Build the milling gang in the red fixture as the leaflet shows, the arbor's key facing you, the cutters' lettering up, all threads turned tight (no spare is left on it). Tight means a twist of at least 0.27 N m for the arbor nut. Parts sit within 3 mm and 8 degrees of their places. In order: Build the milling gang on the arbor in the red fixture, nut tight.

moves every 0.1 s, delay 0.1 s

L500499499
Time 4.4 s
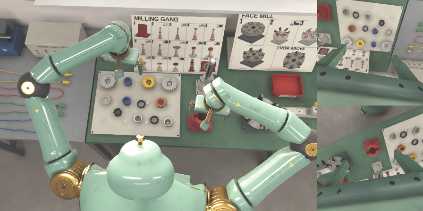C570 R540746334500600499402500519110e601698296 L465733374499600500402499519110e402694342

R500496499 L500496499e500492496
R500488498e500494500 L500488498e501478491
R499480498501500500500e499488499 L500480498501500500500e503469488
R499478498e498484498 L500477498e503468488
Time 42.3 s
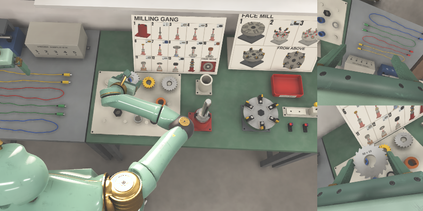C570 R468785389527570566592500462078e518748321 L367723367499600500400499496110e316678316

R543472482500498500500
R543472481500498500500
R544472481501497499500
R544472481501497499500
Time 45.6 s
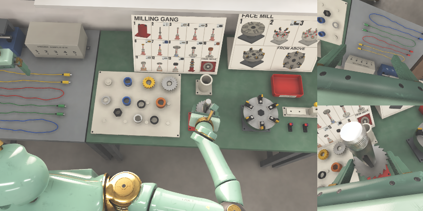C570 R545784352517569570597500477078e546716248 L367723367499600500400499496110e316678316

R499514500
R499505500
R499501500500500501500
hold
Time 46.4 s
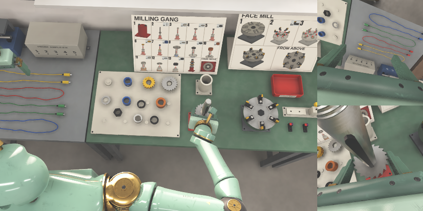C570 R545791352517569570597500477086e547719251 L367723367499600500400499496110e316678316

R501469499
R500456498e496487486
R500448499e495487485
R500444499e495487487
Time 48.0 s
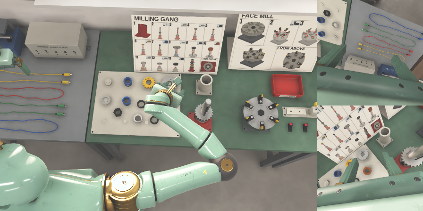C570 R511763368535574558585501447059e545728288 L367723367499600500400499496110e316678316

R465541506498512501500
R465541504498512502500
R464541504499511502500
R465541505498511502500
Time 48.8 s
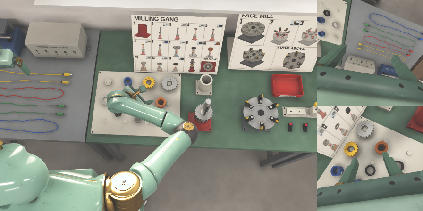C570 R481800374550577539561500421059e518753320 L367723367499600500400499496110e316678316

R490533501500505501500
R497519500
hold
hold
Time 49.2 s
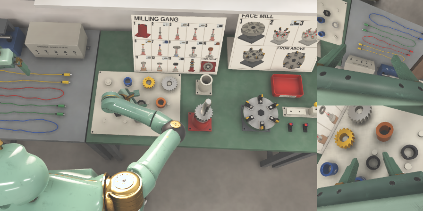C570 R476814375552578533554500416059e509760322 L367723367499600500400499496110e316678316

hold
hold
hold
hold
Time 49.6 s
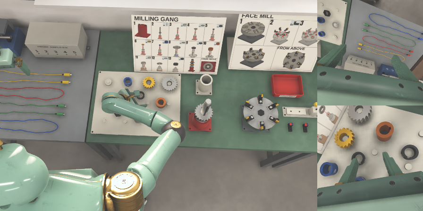C570 R476814375552579534554500416059e510760322 L367723367499600500400499496110e316678316

hold
R499500506500496500500
R499500514500492500500
R498499521500488500500
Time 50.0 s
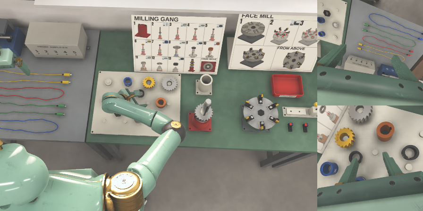C570 R476814376551579535556500417059e510760322 L367723367499600500400499496110e316678316

R498499524500486500500
R498499521501487500500
R498498515501491501500
R499499507500495501500
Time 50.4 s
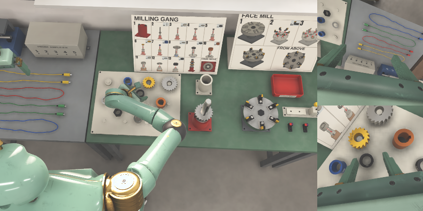C570 R475814385545579543570500428059e510758323 L367723367499600500400499496110e316678316

R500499502
hold
hold
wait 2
R500500499
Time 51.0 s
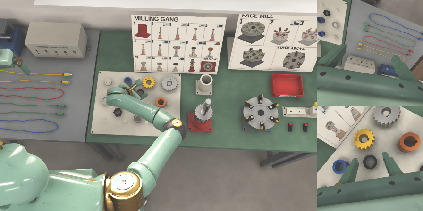C570 R475814387542579545573500432059e511757323 L367723367499600500400499496110e316678316

hold
R500500499
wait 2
R499508503
R499517506
R499520504
R499517501
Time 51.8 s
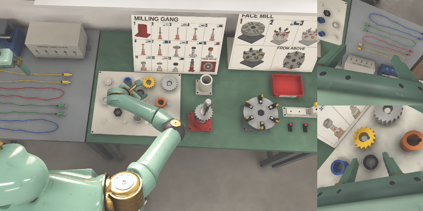C570 R475818388542579545573500431059e509759323 L367723367499600500400499496110e316678316

R499509500
hold
R500500500
R500500500500500500460
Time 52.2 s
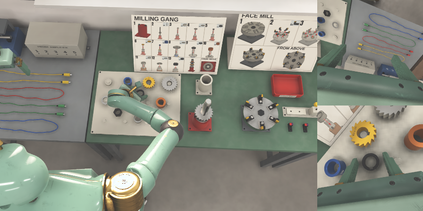C570 R474822389542579545573500431059e507761323 L367723367499600500400499496110e316678316

R500500499500500500460
R500499499500500500460
R501499500500500500490
R500497500501500500490
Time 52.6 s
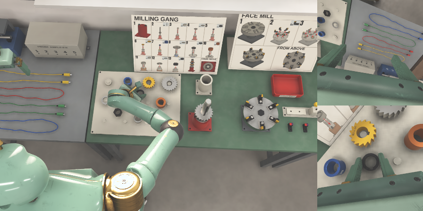C570 R475823389542579545573500432040e507761323 L367723367499600500400499496110e316678316

R500486500501499500490
R502472499500497500500
R507460496500495500500
R514453493500493499500
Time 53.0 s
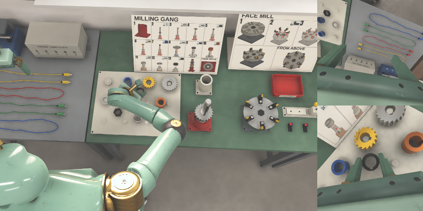C570 R475815389540579546575501434040e510758322 L367723367499600500400499496110e316678316

R522454489500491499500
R529458485500489500500
R533461483500488500500
R534462483500488499500
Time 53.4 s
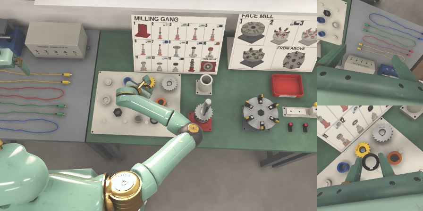C570 R485796384533579552584501445040e524749316 L367723367499600500400499496110e316678316

R534463483500488499500
R535463483500489500500
R535463482499489500500
R534463482500489500500
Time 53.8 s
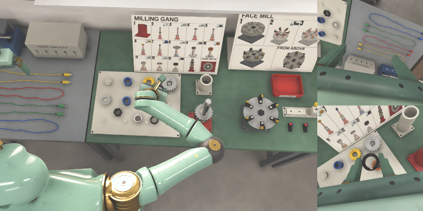C570 R499780376524579557592500460040e539736300 L367723367499600500400499496110e316678316

R534462482500489500500
R534463482500489499500
R534463482500489499500
R534463482500489500500
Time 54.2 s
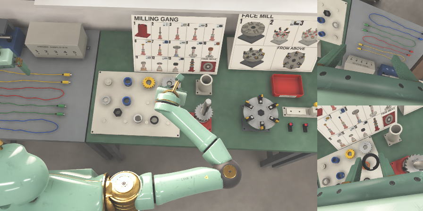C570 R514765368515579560597500476040e547723279 L367723367499600500400499496110e316678316

R537467481500488500500
R539473479500488500500e498485454
R543483478500489500500e496491457
R544492478500491499500
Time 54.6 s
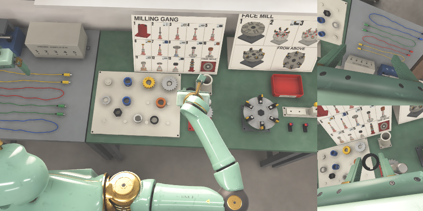C570 R530752360504579561600501493040e548714259 L367723367499600500400499496110e316678316

R537499481500494499500
R526502486500496499500
R514502493
hold
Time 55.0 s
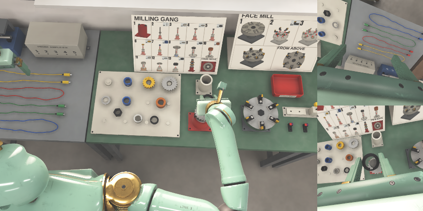C570 R544752352499579562600500502040e546712247 L367723367499600500400499496110e316678316

hold
hold
R500499499500499500500
R500501499
R500509500
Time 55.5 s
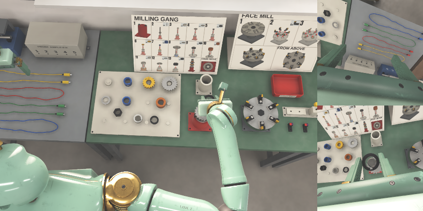C570 R544752352499579562600500502040e546712246 L367723367499600500400499496110e316678316

R499518501
R500520500
R500519499
R500519499
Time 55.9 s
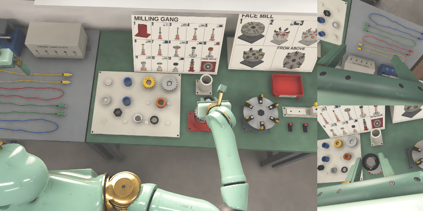C570 R544758353498579561600500503040e546713246 L367723367499600500400499496110e316678316

R500522500
R500531500
R500541500e502507506
R500544500
